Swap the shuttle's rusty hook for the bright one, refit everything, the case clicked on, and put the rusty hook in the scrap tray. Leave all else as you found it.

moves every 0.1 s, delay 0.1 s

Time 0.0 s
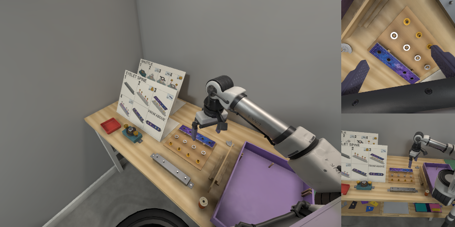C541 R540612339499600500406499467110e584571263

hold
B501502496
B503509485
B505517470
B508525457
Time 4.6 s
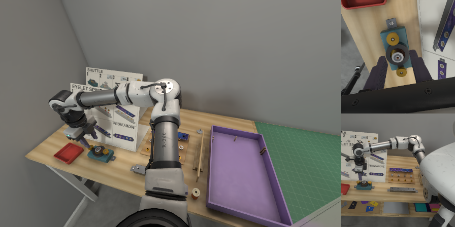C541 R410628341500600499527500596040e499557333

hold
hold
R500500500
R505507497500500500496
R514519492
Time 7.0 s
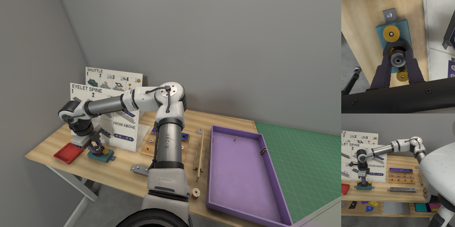C541 R414633338500600500528500596025e502558333

R482498472
R479510467
R482525472
R488535482500500501500
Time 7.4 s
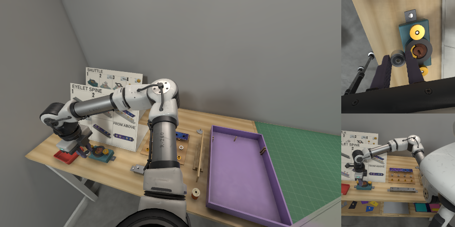C541 R407634326501600500528500596025e493559333

R494534491
R499527498
R500518500
R500511500
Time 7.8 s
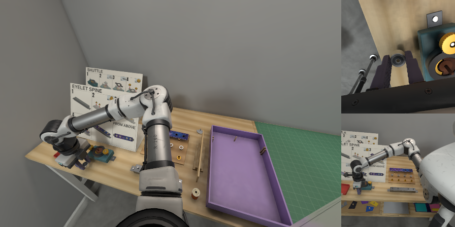C541 R405648322500600499528501596025e491565334

R500506500
R500503500500500500511
hold
hold
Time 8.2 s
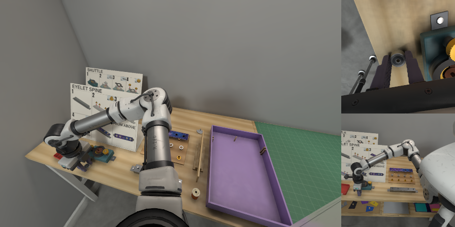C541 R405650322500600500528501596028e490566334

hold
hold
hold
R500492500500519500500
R500484501500539500500
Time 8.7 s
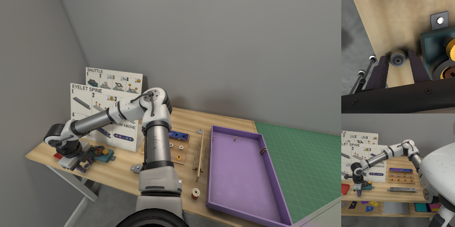C541 R405649322500600499538501593036e490565334

R500475502500550500497
R500470505500555500500
R500468513500558501500
R499470522500559501500e506490497
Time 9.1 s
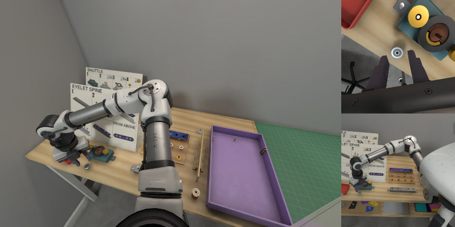C541 R405637325500600500593500538033e492555332

R499479530499559500500e504500500
R500490534499559500500e500499500
R500503529500559500500
R499512521501558501500
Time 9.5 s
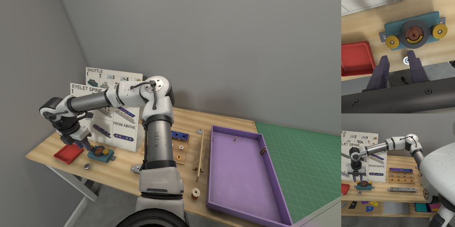C541 R405632338500600499588500452033e492554332

R499518511500553501500
R500519504500545500500
R500513500500527500500
R500505500500510500500
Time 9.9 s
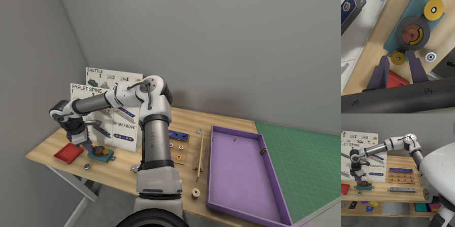C541 R405639341500600500542500409033e490554331

hold
hold
R501500499
R501499499500500500467
R501499500
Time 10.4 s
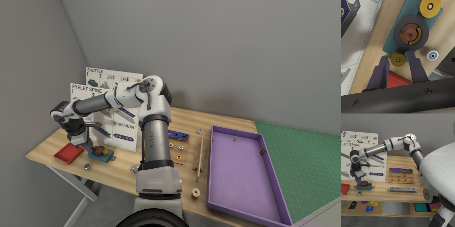C541 R405639341500600500541500409033e490554331

hold
hold
hold
hold
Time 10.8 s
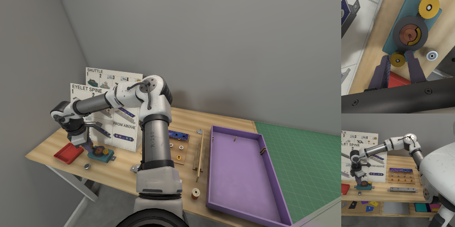C541 R405639341500600500541500409024e490554331

R500500500500496500500
R500500499500476500500
R500500499500456500500
R501500499500446500500
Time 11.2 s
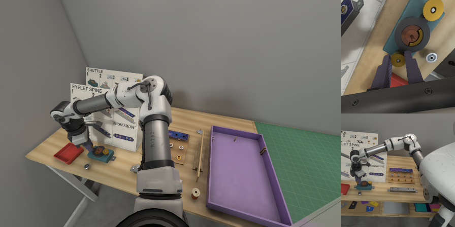C541 R405639341500600500561500421024e491556332

R501500499500444499500
R501501499501443499500
R501501499500443499500
R501501499500443499500
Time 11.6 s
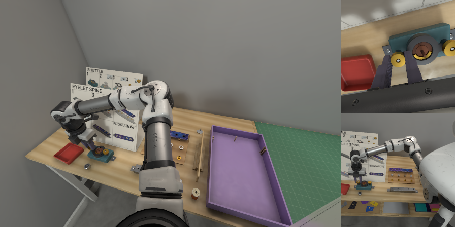C541 R405639341500600500600500491023e492560333

R501501499500444499500
R502501499500444499500
R502501499500443498500
R502501499501443498500
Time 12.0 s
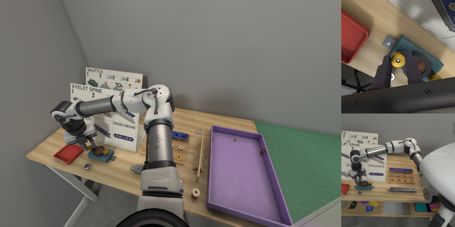C541 R405639341499600500573501568023e493564334

R502501499500444499500
R502501499500444499500
R502501499500443498500
R502501499501443498500
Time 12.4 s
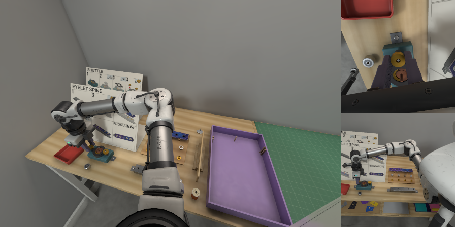C541 R404639341499600500499500600023e494567335

R502501500501444499500
R502501500500444499500
R502501500500443499500
R502501500501443498500
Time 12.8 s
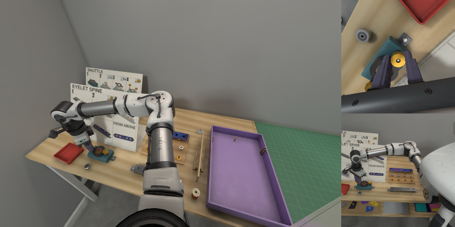C541 R404639341499600500425499566023e494570335

R502501500501444498500
R502501500501444499500
R502501500500444499500
R502501500500443499500
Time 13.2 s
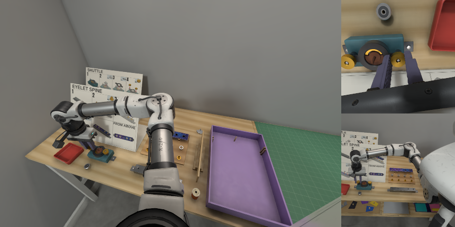C541 R405639341499600500401499489023e494572336

R502501500501443498500
R502501500501444498500
R501501500500448498510
R501501500500466499509
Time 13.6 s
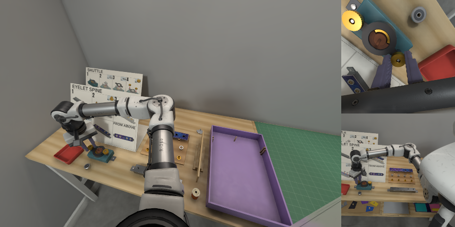C541 R405639341499600500441499419023e494574336

hold
hold
hold
hold
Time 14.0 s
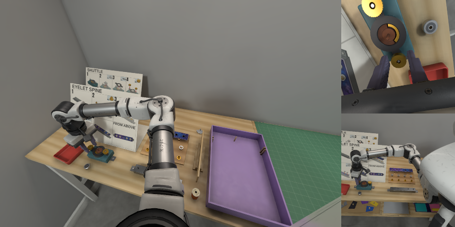C541 R405639341500600500458500409032e494574336

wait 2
R500500500500521500500
R500500500500543500500
R500500500500552500500
R500500500500553501500e500500500
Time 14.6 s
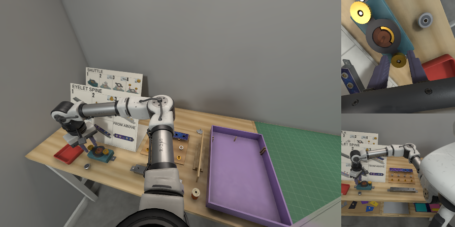C541 R405639341500600500426500433032e494573336

R500500500500553501500
R500500500500553501500
R500500500500553500500
R500500500500552500500
